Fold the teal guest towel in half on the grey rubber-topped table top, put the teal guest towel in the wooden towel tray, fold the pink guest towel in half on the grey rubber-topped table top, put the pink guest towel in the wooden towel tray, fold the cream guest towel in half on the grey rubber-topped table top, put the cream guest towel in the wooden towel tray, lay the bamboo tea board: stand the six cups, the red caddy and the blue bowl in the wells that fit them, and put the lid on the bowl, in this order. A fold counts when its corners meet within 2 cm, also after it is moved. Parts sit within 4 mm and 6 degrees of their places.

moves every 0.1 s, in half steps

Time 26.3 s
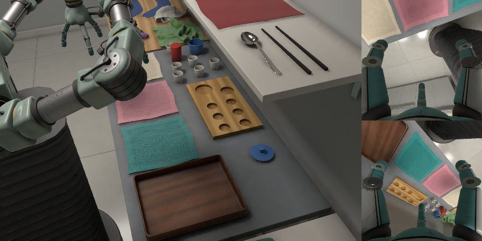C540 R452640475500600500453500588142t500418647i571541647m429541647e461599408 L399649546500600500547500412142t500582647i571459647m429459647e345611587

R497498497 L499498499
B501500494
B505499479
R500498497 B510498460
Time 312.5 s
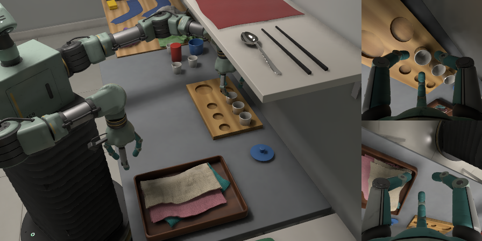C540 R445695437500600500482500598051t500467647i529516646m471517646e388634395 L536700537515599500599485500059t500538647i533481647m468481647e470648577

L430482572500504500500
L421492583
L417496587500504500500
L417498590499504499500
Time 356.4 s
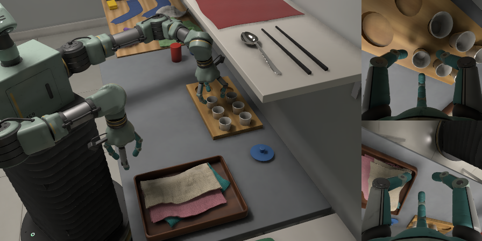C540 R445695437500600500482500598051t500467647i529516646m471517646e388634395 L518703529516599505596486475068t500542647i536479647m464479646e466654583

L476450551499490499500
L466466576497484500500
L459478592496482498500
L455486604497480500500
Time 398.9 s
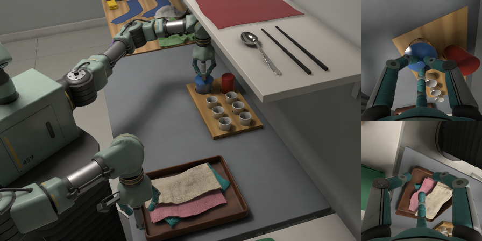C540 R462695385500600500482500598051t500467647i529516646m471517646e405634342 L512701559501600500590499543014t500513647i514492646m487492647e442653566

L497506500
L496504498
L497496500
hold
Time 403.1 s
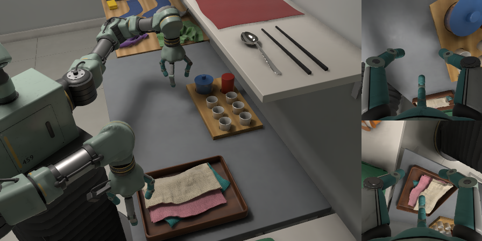C540 R458685385500600500482500598080t500452647i541524646m459524646e403628342 L480690540500600501593499537080t500548647i541476646m459476646e422652572

R489476502 L406496439499506501500e459506505
R490476501 L416494444e466502504
R490482501 L435496456e480508502
R493486501 L451496469499502501500
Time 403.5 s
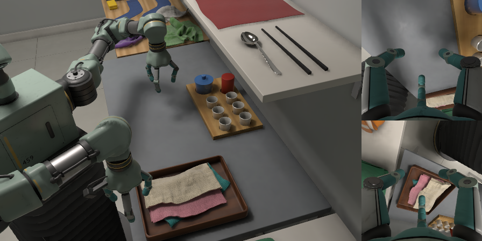C540 R457682386500600500482500598080t500452647i541524646m459524646e402626342 L468689532500600500594500535080t500548647i541476646m459476646e416653573

L471496483
hold
R497496500
hold
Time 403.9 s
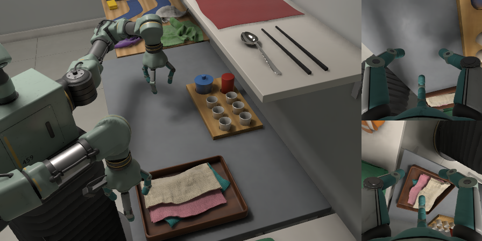C540 R457681386500600500482500598080t500452647i541524646m459524646e402625342 L465689531500600500594500535080t500548647i541476646m459476646e415654573

hold
L497498500
hold
hold
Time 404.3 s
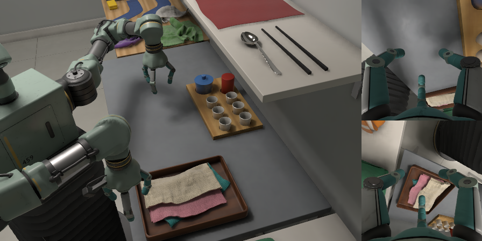C540 R457681386500600500482500598080t500452647i541524646m459524646e401625342 L465689531499600500594501535080t500548647i541476646m459476646e415654573

hold
hold
hold
hold
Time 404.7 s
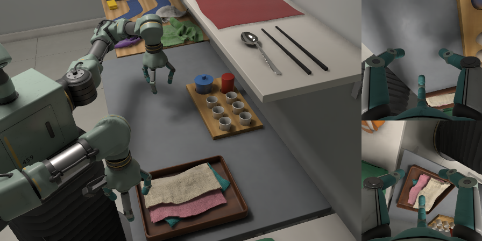C540 R457681386500600500482500598080t500452647i541524646m459524646e401625342 L465689531499600500594501535080t500548647i541476646m459476646e415654573

done
